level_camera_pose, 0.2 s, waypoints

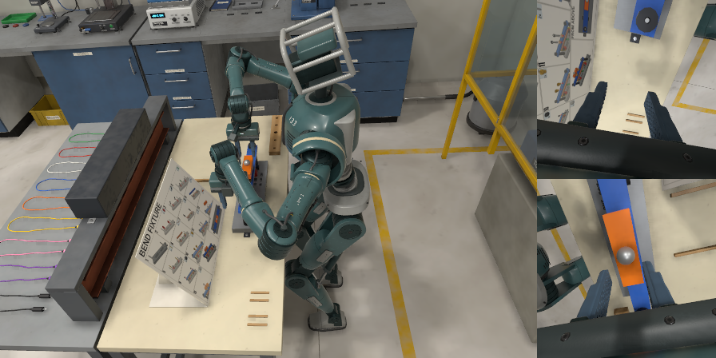R -159 888 1123, 0 100 0, -100 0 6, 40. L -188 883 862, 0 100 0, 100 0 -6, 48. Base. Camera 1099, -6 67 74, 100 9 0
R460722531500600500400500506040 L453721465500600500600500494048 B500500500

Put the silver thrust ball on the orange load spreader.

R462719540500600500400500506070 L453721466
